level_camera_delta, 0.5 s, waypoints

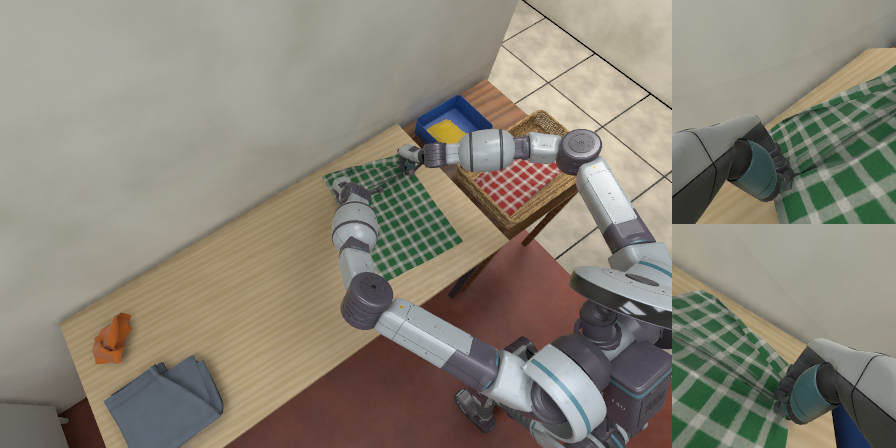R 231 1468 950, 0 100 -1, -49 1 87, 0, tips 23 47 154, 30 65 155, 6 60 153. L -19 1466 810, 0 100 0, 49 0 -87, 0, tips 20 -48 153, 30 -58 153, 6 -64 155. Base. Camera 1500, -3 90 43, 100 4 0

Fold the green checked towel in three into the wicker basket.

R501467498500500500500t504539481i498473487m501491495 L502467498500500500500t506464483i499521489m501512494 B500500500
